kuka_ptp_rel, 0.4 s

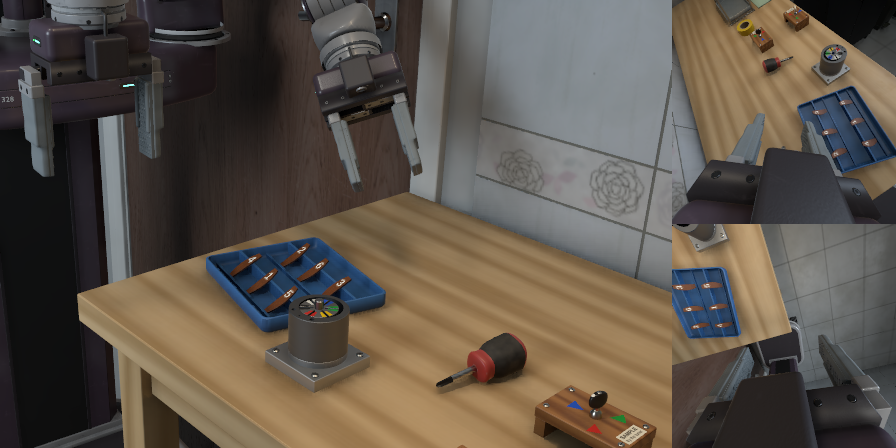R joints -12 18 20 93 0 49 12, 453 -108 164, 0 0 -100, 0 -100 0, 94. L joints 4 -6 70 82 -53 -18 12, 539 172 124, 70 -19 -69, -53 -79 -32, 54. Torso joints 664. Camera 1237 -420 435, -74 56 -38, 59 80 4

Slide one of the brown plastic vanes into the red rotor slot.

R: PTP_REL {A1 -0.01, A2 -0.13, A3 0.06, A4 0.07, A5 -0.01, A6 -0.03, A7 0.02}
L: PTP_REL {A1 2.24, A2 8.80, A3 -7.91, A4 0.86, A5 -22.00, A6 -9.79, A7 -5.93}
L: GRIP(40.8)
